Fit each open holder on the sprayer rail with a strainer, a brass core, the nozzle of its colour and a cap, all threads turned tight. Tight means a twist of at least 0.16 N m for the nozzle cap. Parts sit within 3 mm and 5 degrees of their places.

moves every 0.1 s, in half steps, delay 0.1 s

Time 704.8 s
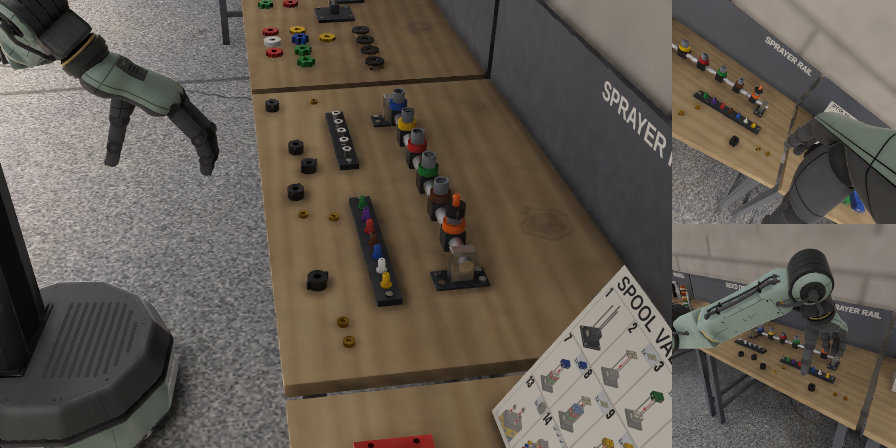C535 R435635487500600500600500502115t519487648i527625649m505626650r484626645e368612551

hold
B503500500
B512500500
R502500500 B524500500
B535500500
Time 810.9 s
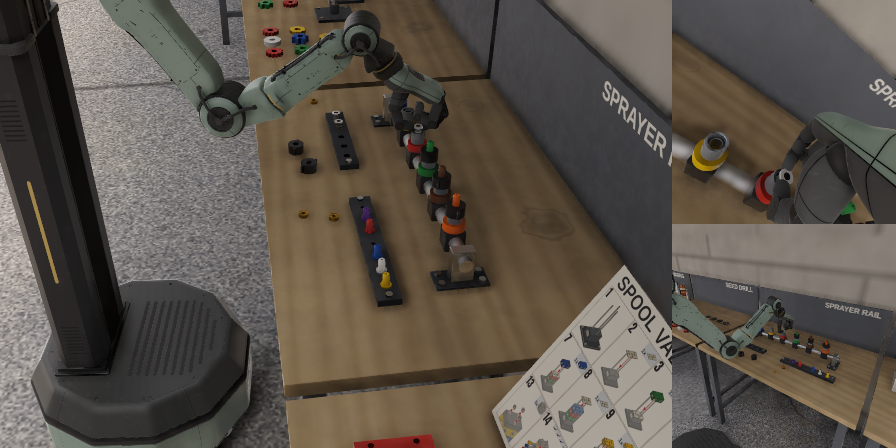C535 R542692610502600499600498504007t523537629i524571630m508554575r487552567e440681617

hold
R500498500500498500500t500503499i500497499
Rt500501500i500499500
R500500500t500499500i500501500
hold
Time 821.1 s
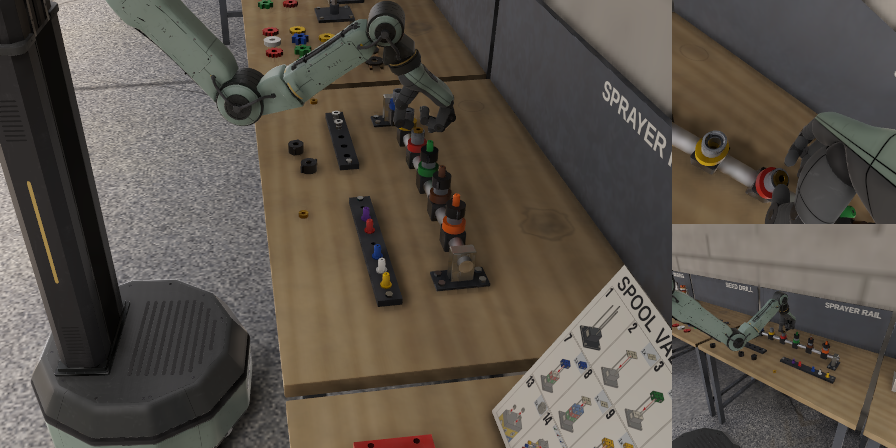C535 R543692609483598499598517506016t522532629i523582631m508551584r487548575e450674615

R486456472500504498500t501500500i500498500m500500501r500500501
R473450447499506496500t500499500i500500501
R462462426499508494500t500501500i500498500m499500500r500500499
R454480414500510492500t500501500i500499500m499500501r500500501
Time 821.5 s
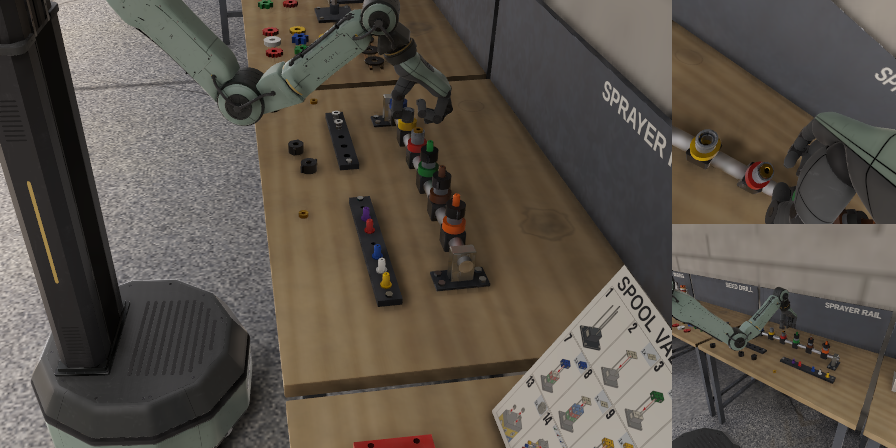C535 R540683603485599499599515503013t522533628i523578630m508552589r487548579e451673612

R451496409500510492500t500501500
R453506409499510494500t500502499i500497499m500500499r500500499
R452516411499510494500t500500501i500499500m500501500r500501500
R452526411499510494500t500502500i500498499m500501499r500500499
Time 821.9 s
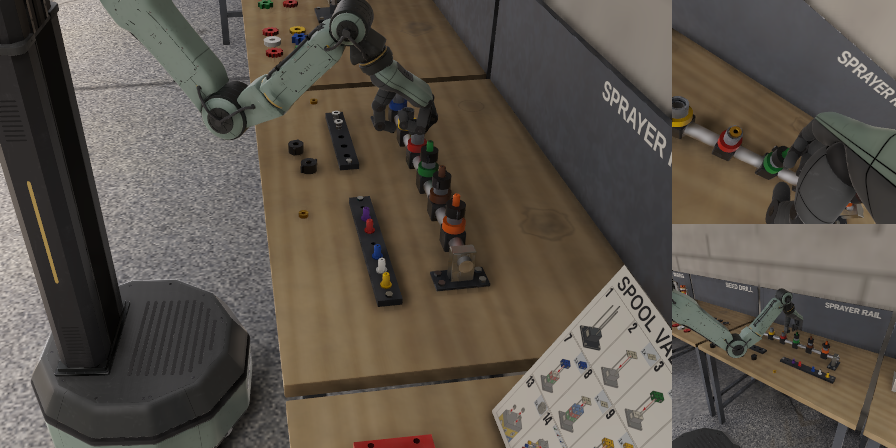C535 R530682584491600500600509496011t522535628i523577630m507552589r487548580e443677604

R454536414499510494500t500500501i500501501m500500501r500500501
R457544418499510494500i500501500
R461556428499508494500
R466568435499508496500
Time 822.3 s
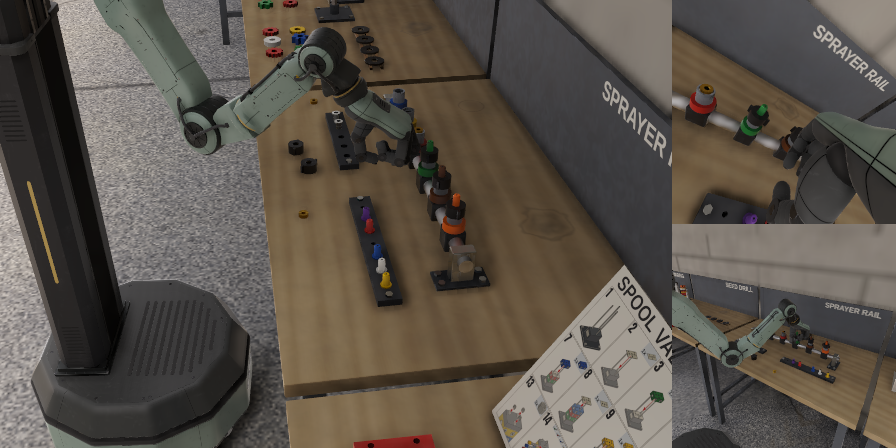C535 R521687567496600501599504489010t522536629i524576630m508552589r487549579e432682598

R474572453499506496500
R484570470
R493552486498502498500
R497532495
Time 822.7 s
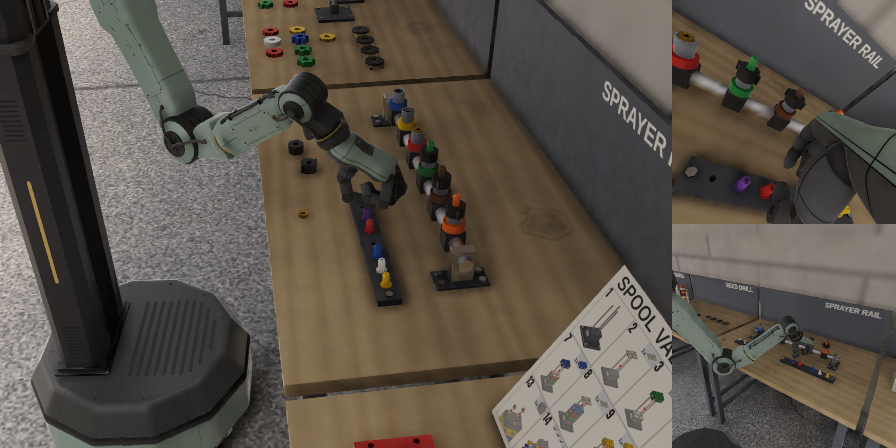C535 R515704554500600501599500484010t522535629i524577630m508552589r487549580e423687598

R500514500
hold
hold
hold
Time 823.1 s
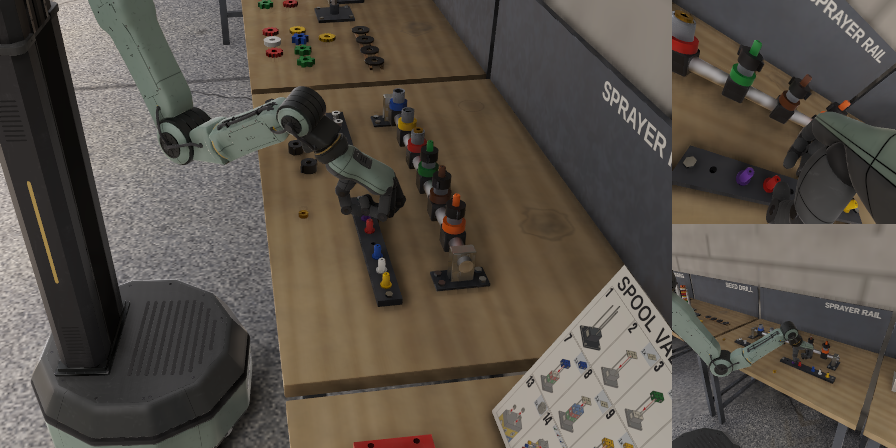C535 R514708553500600500599500484010t522535629i524577630m508552590r487549580e421688599

R500512502
R500524502t500502500i500499501
R500530500t500505500i500495501
R500526498
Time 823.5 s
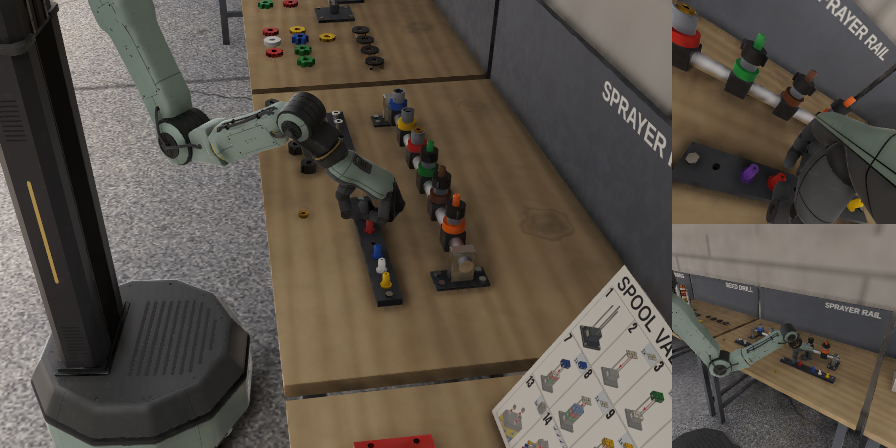C535 R514712553500600501599500484009t522536629i524577631m508552589r487549580e420688600

R500520500i501494500
R500512500i501494500
R500506500i501494500
Rt500502499i500497499
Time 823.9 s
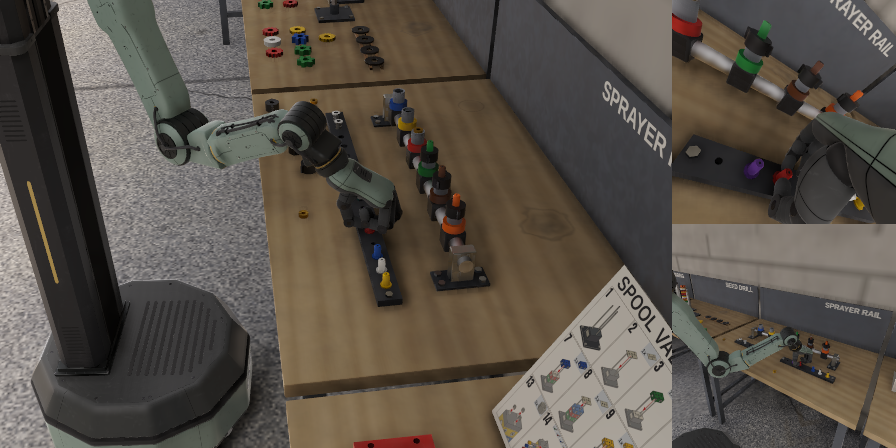C535 R515716553500600500599500484002t522540629i524570632m508552589r487549580e419689600

Rt500500499
Rt500503498i500497497m500500497r500500497
Rt500504498i501495497m500500496r500500496
hold
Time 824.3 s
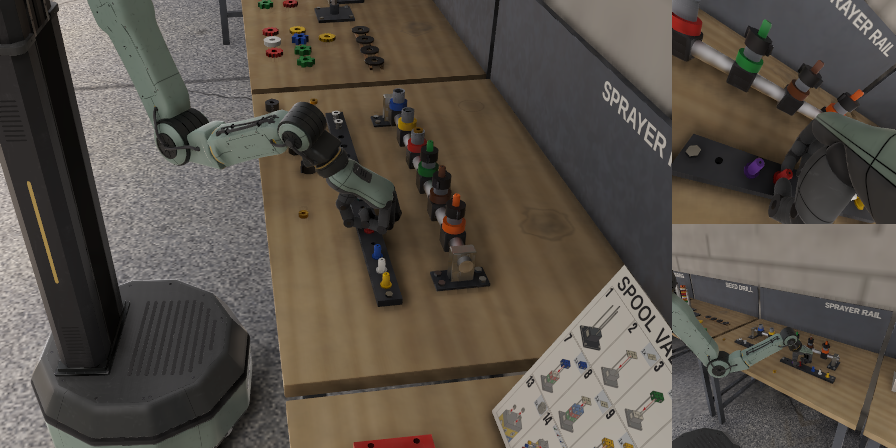C535 R515716553500600500599500484002t522540628i524569631m508552589r487549579e419689600

Rt501506498i501494498m500500496r500500497
Rm500500496r500500497
R500496502r500500497
R500488502m500500496r500500497
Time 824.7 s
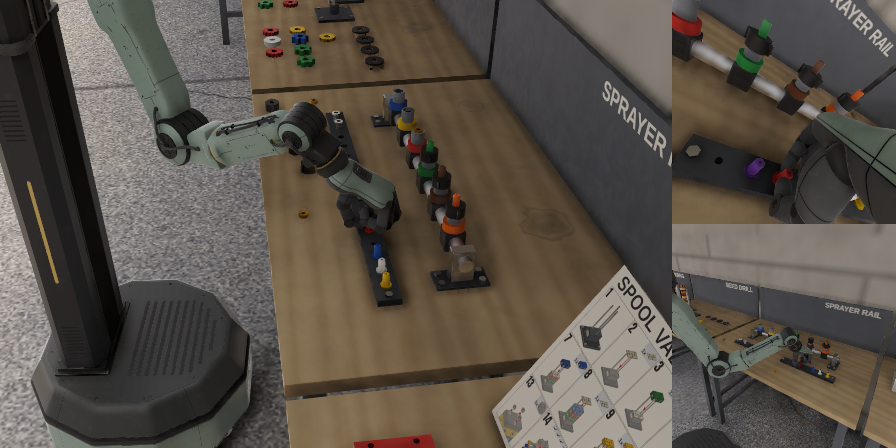C535 R515716553500600500599500484000t522541628i525568631m508552583r487549574e419689600

R500474502m500500496r500501497
R504448509
R512426519500498500500m500500497r500501497
R520418537500496500500
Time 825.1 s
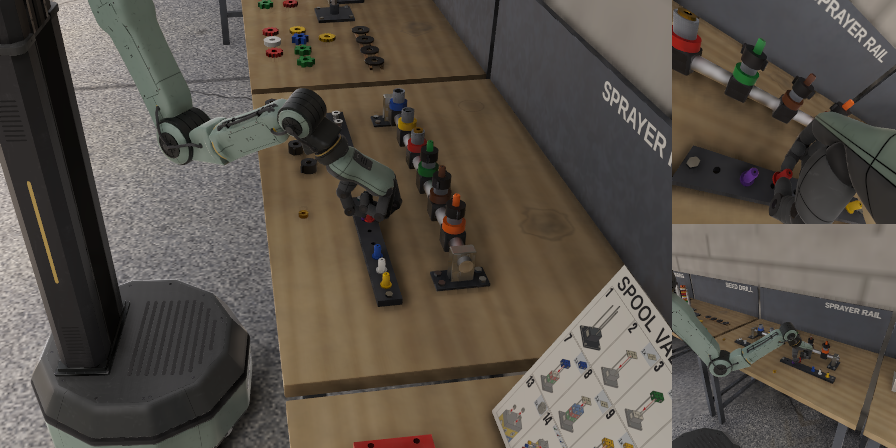C535 R515707555501600500599499484000t522541628i525568631m508552579r487550571e421688600

R527424553500494502500m500501498r500501498
R536434568500492502500
R540444577500492500500m500502499r500502499
R543454584502490500500
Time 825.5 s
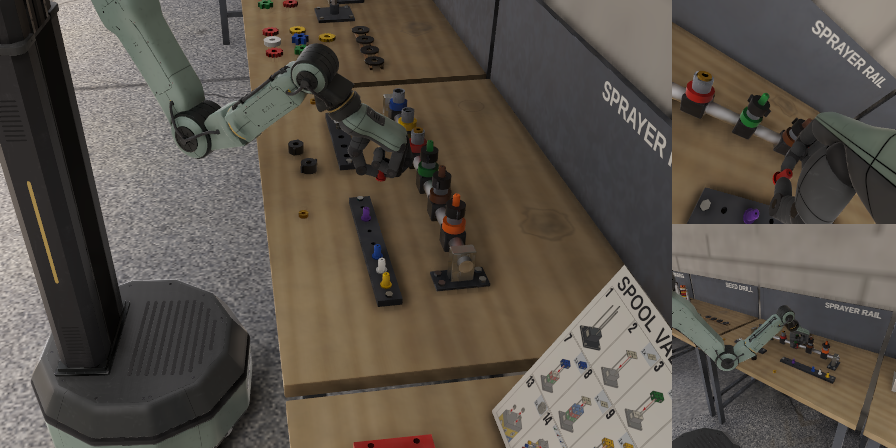C535 R522692567500600500599500489000t522541628i524568631m508553576r487551568e429684600

R544462586502490500500
R544470588500490500500
R546478588500490500500
R545486590502490500500
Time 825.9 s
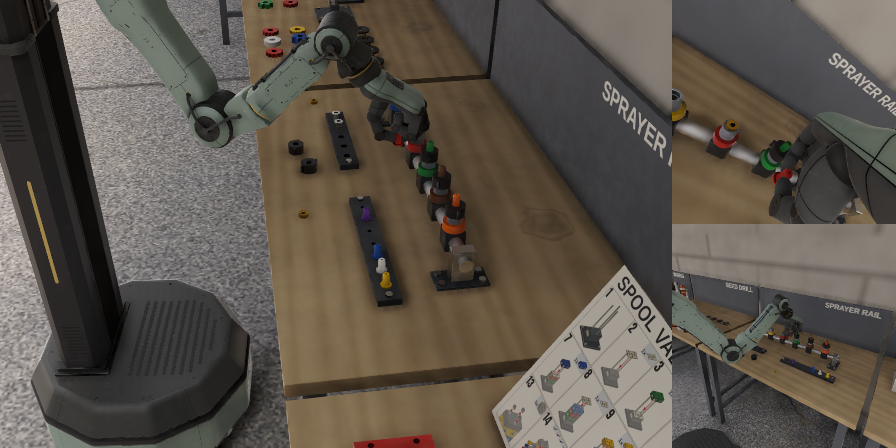C535 R530685584500600500600500495001t522541628i524568631m508554576r487552568e437681605

R545494590502490498500
R541504581500492498500
R534514567500494500500
R521518542500496500500
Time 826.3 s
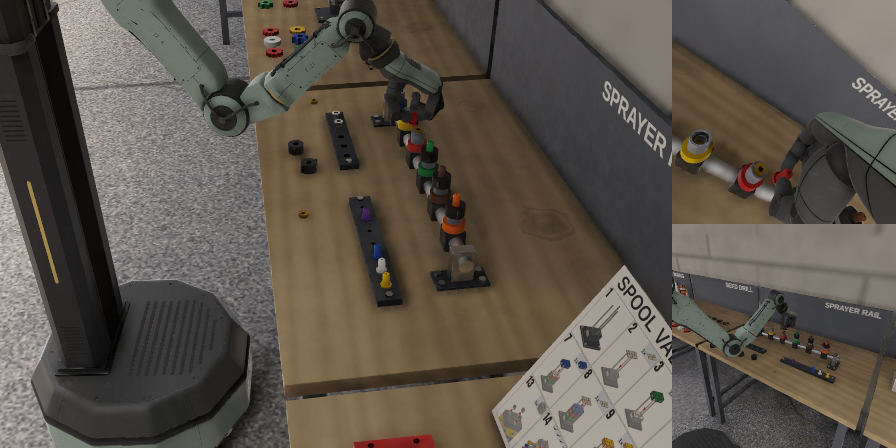C535 R540684605500600500600500503001t522541628i524568631m508554576r487552568e443679613

R510518519500498498500
R503512507
hold
R500500500
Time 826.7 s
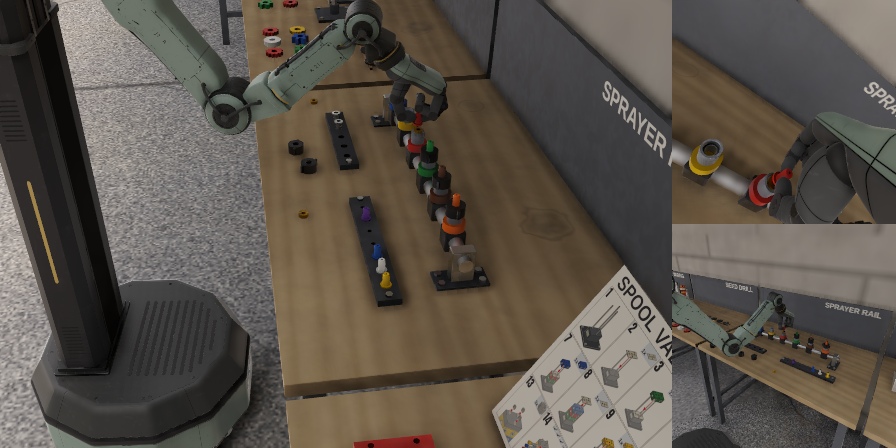C535 R542687609500600500600500504001t522541628i524568631m508554576r487552568e443679616

hold
hold
R500504498500500498500
R500506498499500494500
R500508500
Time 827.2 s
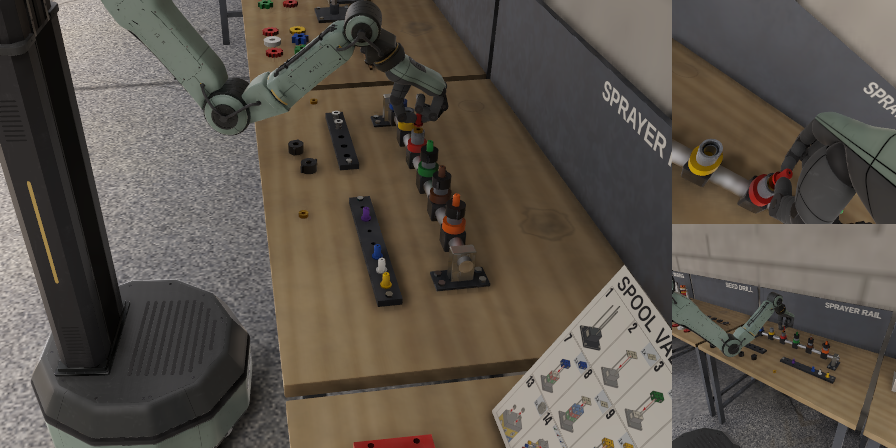C535 R543687609501600500600499504001t522541628i524568631m508554576r487552568e443679616

R500508500
R500508500
R500508500
R500506500
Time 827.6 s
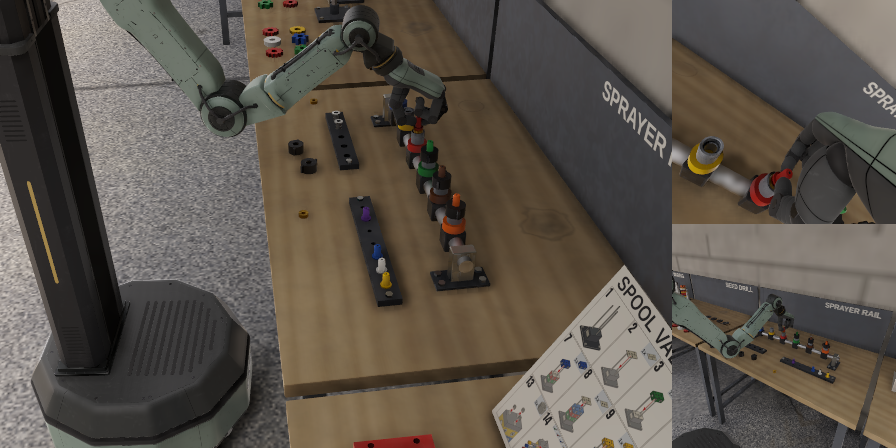C535 R543689609503600500600497504001t522541628i524568631m508554576r487552568e441681616

R500504500
hold
hold
hold
R500500500500498500500t501503499i501497499
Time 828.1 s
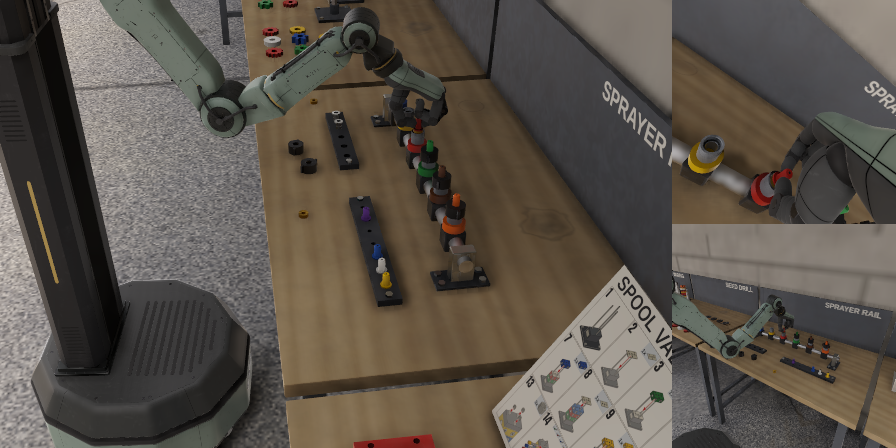C535 R543690609503600500600497504001t522541628i524568631m508554576r487552568e441681616

R500500500500496500500t501500500i500499500
Rt500499500i500501500
hold
Rt500499500i500501500
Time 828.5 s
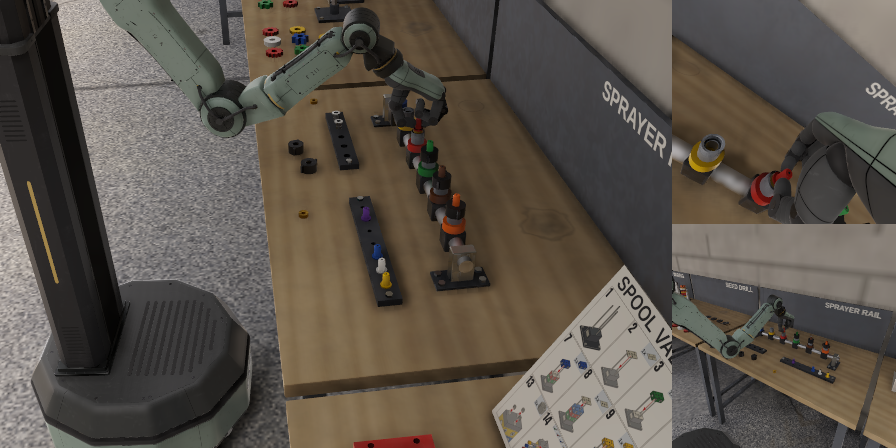C535 R543690609503600500600497506003t523540629i524569631m508554576r487552568e441681616

Rt500499500i500501500
Rt500494501i499506499m500500501r500500501
Rt500493500i499509499m500499506r500498505
Rt500496500i499507500m500500507r500497508
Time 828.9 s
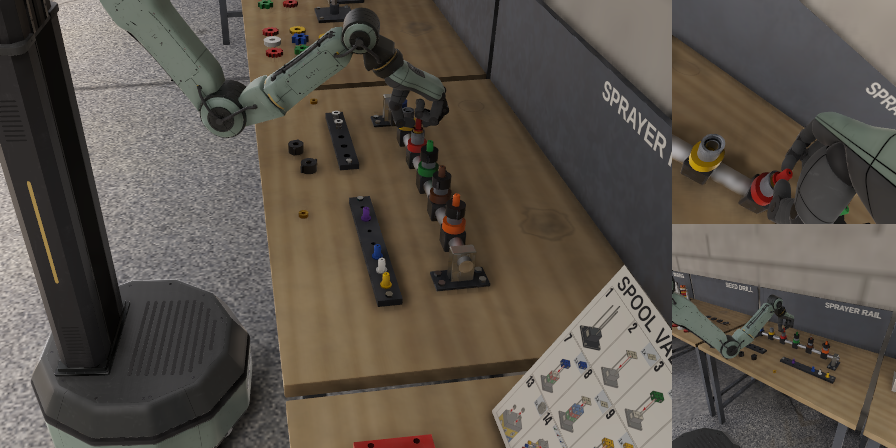C535 R543690609503600500600497506006t523538629i524571631m508554576r487552568e441681616

R500496500m500500507r500497508
R500484500t500502500m500500506r500499506
R498470500t500499500i500503500m500499505r500500504
R489464502500502500500t500495500i499506500m500500503
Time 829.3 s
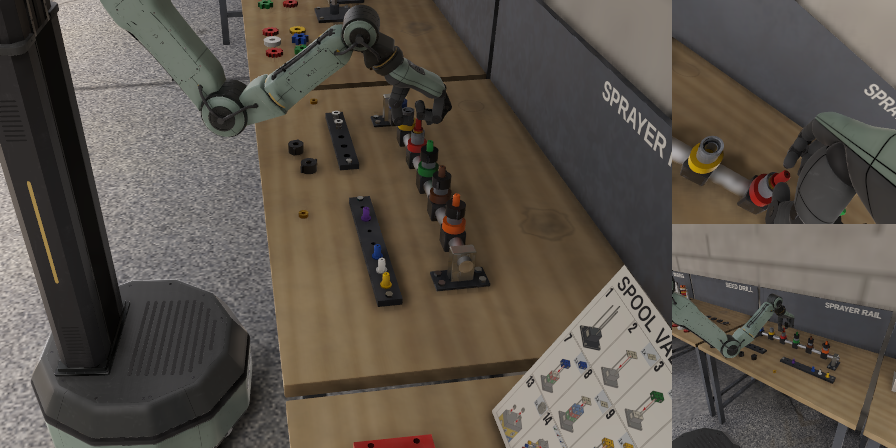C535 R543689609503600500600497506013t522534629i523578631m508554585r487549577e441680616

R474466504500506500500t500491500i499509499m500500502
R442478509500512502500t500490501i499509499m500499502
R413492513502518502500t499494500
R398506516502520502500
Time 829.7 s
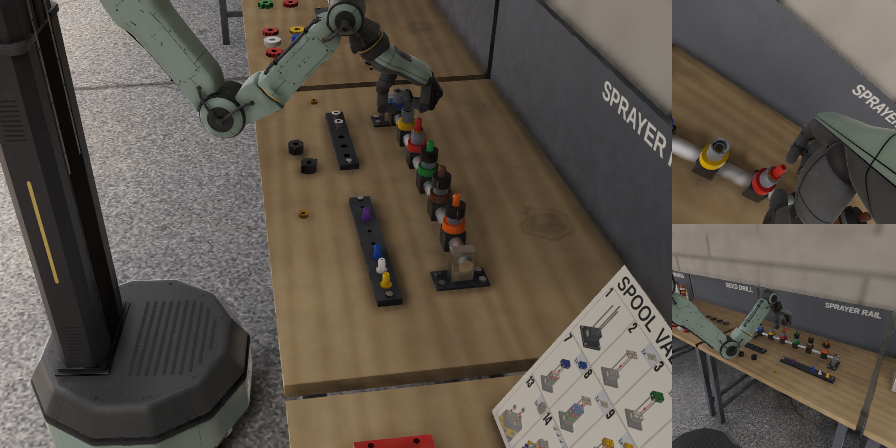C535 R536682610503600500600497501025t522526629i522586630m508553588r487549579e440681616

R394518515500520502500r500499501
R394526515499522504500
R396534515501522504500
R400542516501520504500
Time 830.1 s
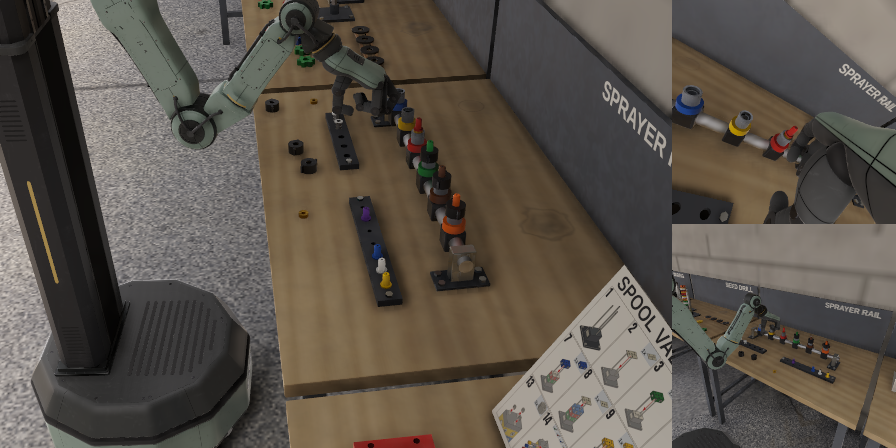C535 R513685613503600500599497485028t522524629i522589630m508552589r487548580e423691621

R402552515501518504500
R411562513501518504500
R422570511502516502500
R441576509500512502500
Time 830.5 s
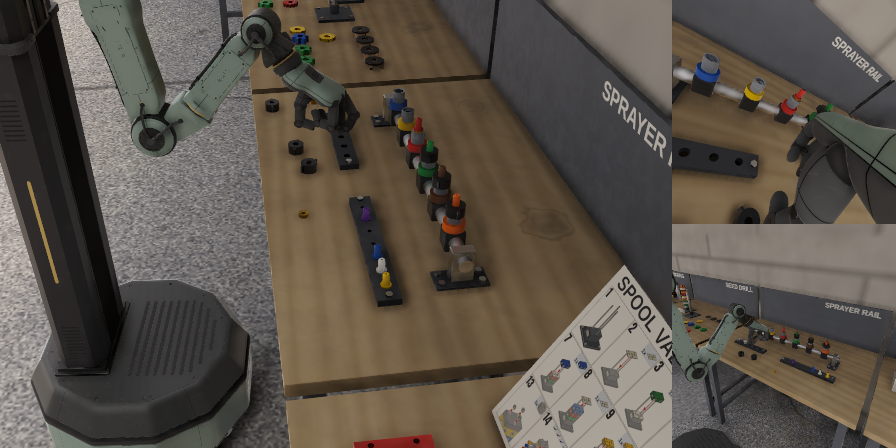C535 R492695616501600500596499470028t522524629i522589630m508552589r487548580e399698625

R460576505500508502500
R479560503
R493536503
R500516500
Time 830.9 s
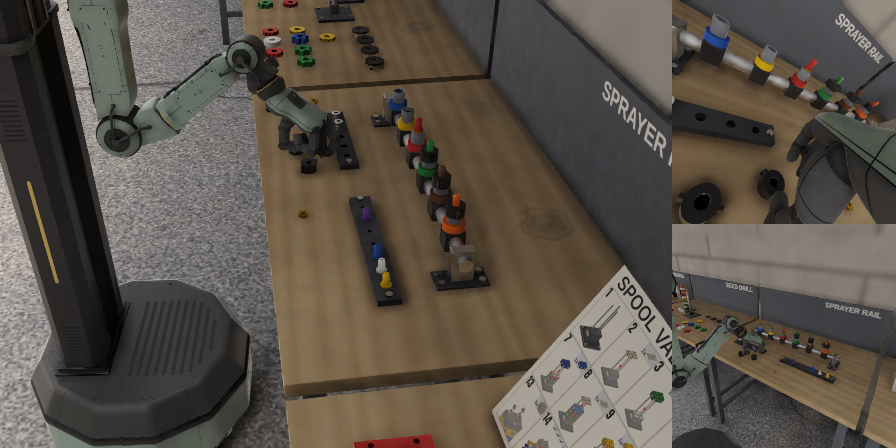C535 R483711617500600500593500464028t522524629i522589630m508552589r487548580e380699627

R500506500
hold
hold
R500510500
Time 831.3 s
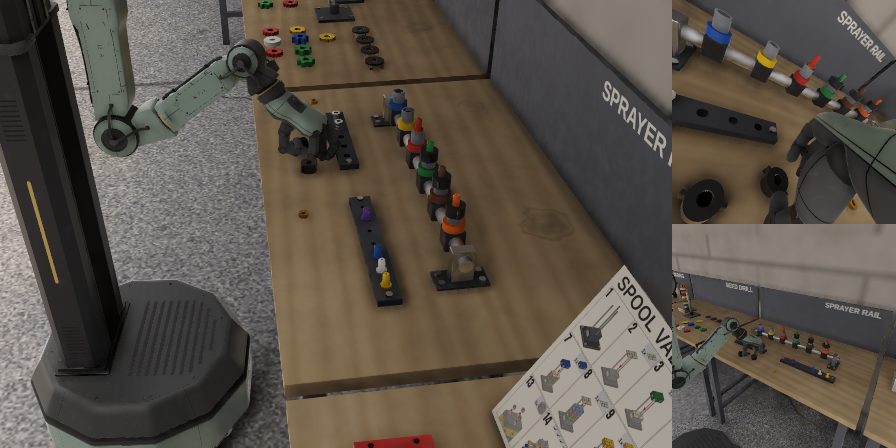C535 R482713617500600500593500464028t522524629i522589630m508552589r487548580e378699627

R500522500t501502500i500499500
R500528500t500505500i500496500
R500528500
R500520500t500504500i500496501
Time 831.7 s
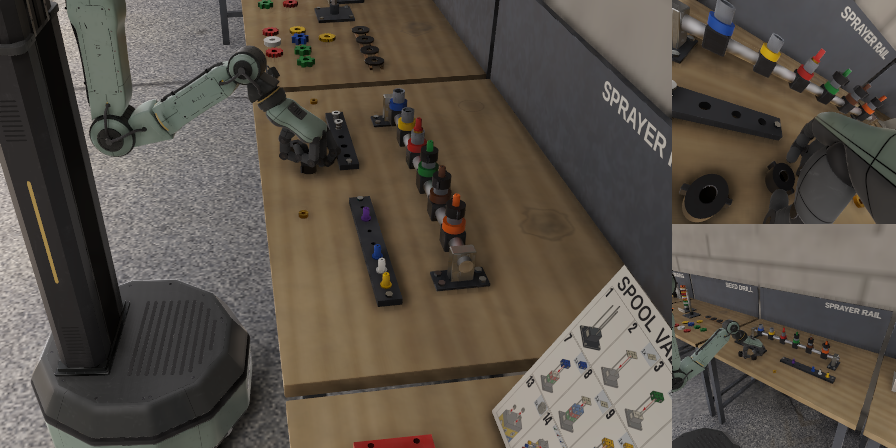C535 R482717617500600500593500464026t522526629i522588630m508552589r487548580e376698627

R500512500t500503500i500496501
R500506500i501495500
Ri501495500
Rt500498500i500499500
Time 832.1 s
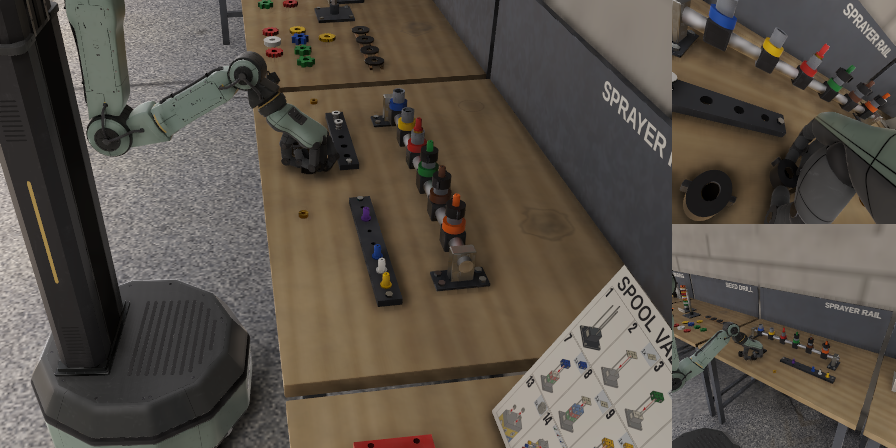C535 R483720617500600500593500464019t522530629i523583631m508552589r487548580e374698627

Rt501501499i500497499m500500498r500501498
Rt501505498i500495497m500500496r500500496
Rt501507498i501494497
Rt501507498i501493498m500500496r500500496
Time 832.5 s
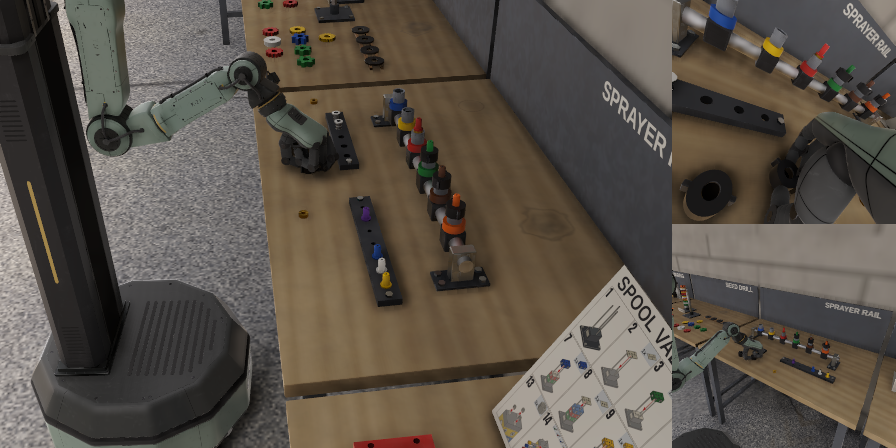C535 R483720617500600500593500464018t522530628i523581630m508552587r487549578e374698627

Rm500500496r500500497
R500498500t501507498m500500496r500500497
R500488500i501493498m500500496r500500497
R502472498m500500496r500501497
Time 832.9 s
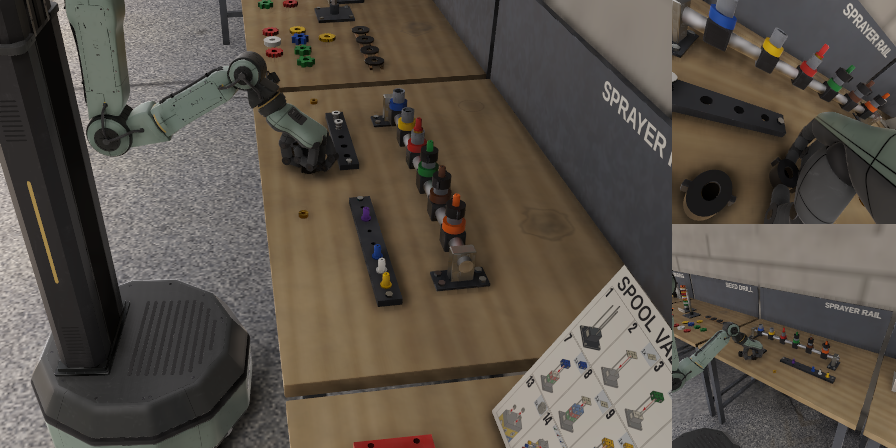C535 R482720617500600500593500464016t523531628i523581630m508552582r487548573e374698627

R511446498500498500500
R521426497500496500500t500506498m500500497r500501497
R538418494500492502500
R553418492500490502500m500501498r500501497
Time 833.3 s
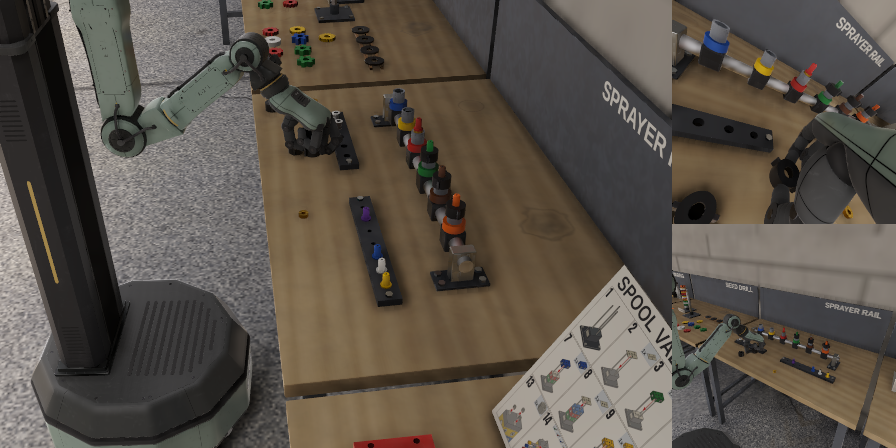C535 R486707617501600500594499466016t522532628i523581631m508553578r487549570e382699627

R568426491500486500500
R578436489500484500500
R585446488500484500500i501492497m500501499r499502499
R589452487500482500500
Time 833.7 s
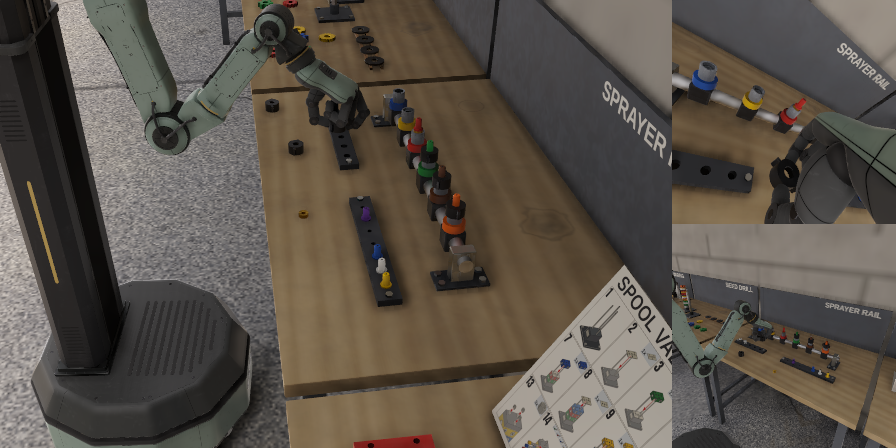C535 R501692615500600500597500477017t522532628i523581631m508554576r487550568e407696624

R591460486500482500500
R593468486500482500500
R597474487500482498500
R597480487500482498500
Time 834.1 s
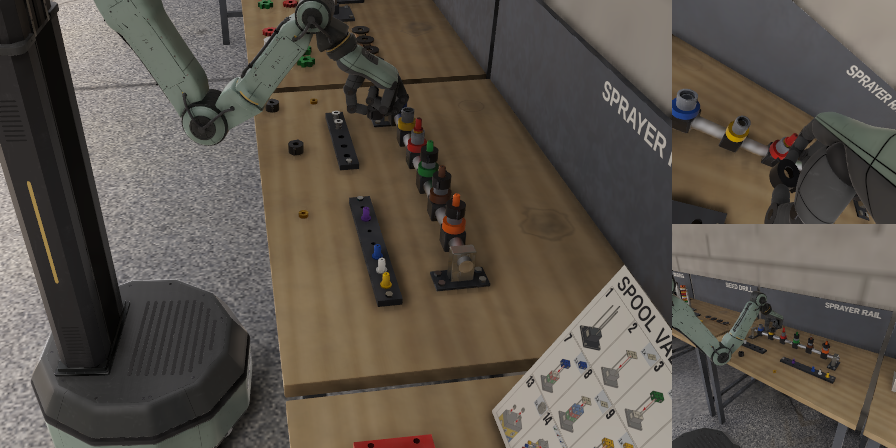C535 R522683612499600500600501491017t522532628i523581631m508554575r486552567e430688620

R587490487500482498500
R574496490501486496500
R551504493501490496500
R528510496
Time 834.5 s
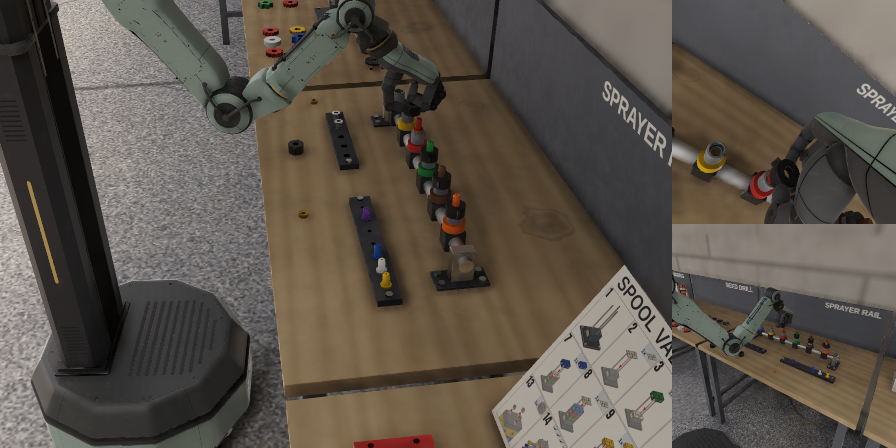C535 R540681610499600500600501503017t522532628i523581631m508554575r486552567e444679616

R511510498
R502504500498500498500
hold
hold
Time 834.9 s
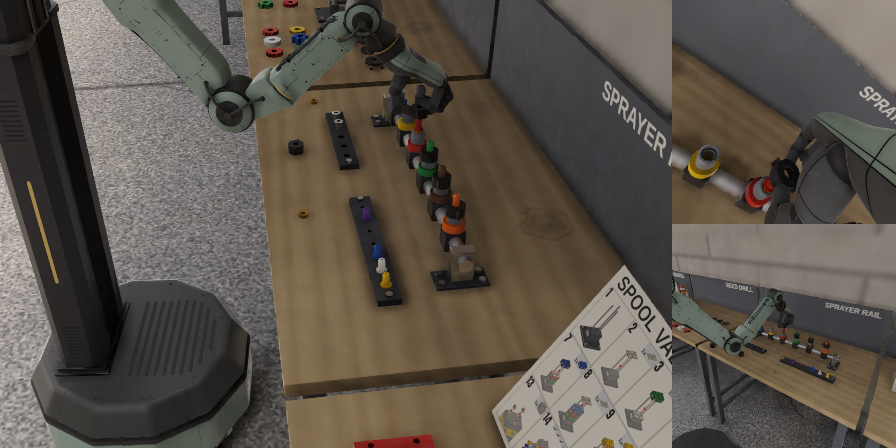C535 R542682609500600500600500504017t522532628i523581631m508554575r486552567e445677615

R500506500
R500514500
R500520500
R500520500
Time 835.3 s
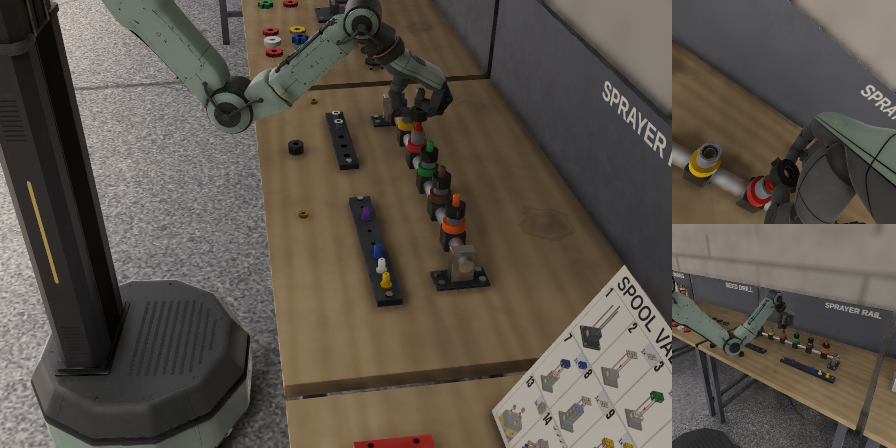C535 R542685609500600500600500504017t522532628i523581631m508554575r486552567e444678615

R500520500
R500522500
R498522500
R498520500
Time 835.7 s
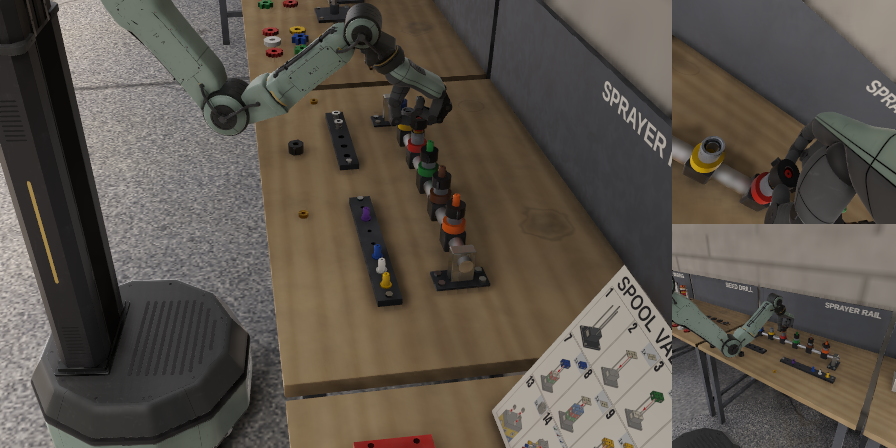C535 R542689609500600500600500504017t522532628i523581631m508554575r486552567e442680616

R500516500
R500512500
R500510500
R500508500
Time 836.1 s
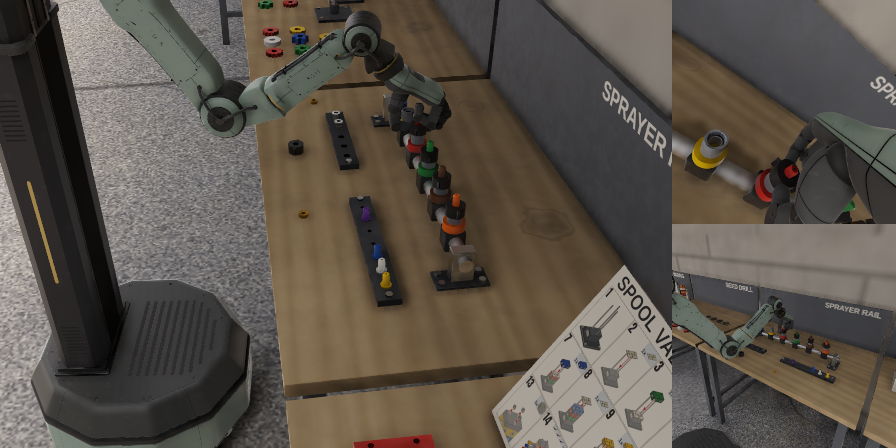C535 R542692609500600500600500504017t522532628i523581631m508554575r486552567e440681616

hold
hold
R500502500500498500500t500504499i501494498
Rt500501500i500498500
R500502500500498500500t500499500i500501500
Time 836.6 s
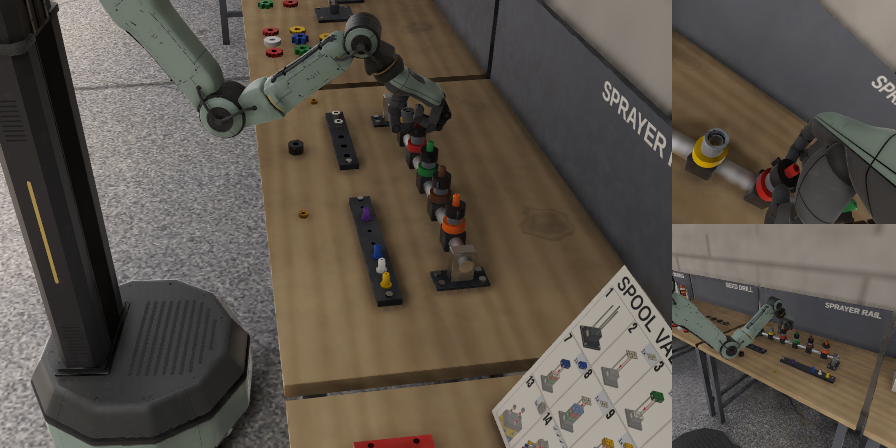C535 R542693609500600500600500504017t522532628i523581630m508554575r486552567e440681616

hold
R500502500t500499500
Rt500499500i500501500
R500498500500502500500t500496501i500503500
R500496498t500492501i499507499m500499504r500498504
